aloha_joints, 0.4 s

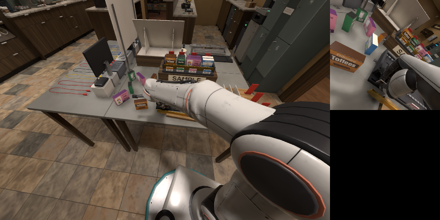R joints -56 7 113 -61 49 57, 459 404 24, 8 -12 -99, 96 26 4, 0, tips 21 56 176, 34 75 178, 9 77 177, -15 61 79, -31 60 73. Torso joints 316. Base. Camera 10 189 581, 58 26 -77, 41 -91 0
[-0.976, 0.130, 1.977, -1.060, 0.854, 0.997, 0.00, 0.021, 0.056, 0.176, 0.034, 0.075, 0.178, 0.009, 0.077, 0.177, -0.015, 0.061, 0.079, -0.031, 0.060, 0.073, 0.316, 0.000, 0.000, 0.000]

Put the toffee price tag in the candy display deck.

[-0.976, 0.130, 1.977, -1.060, 0.854, 0.996, 0.02, 0.021, 0.053, 0.177, 0.034, 0.077, 0.178, 0.009, 0.079, 0.178, -0.015, 0.062, 0.079, -0.031, 0.060, 0.073, 0.316, 0.000, 0.000, 0.000]
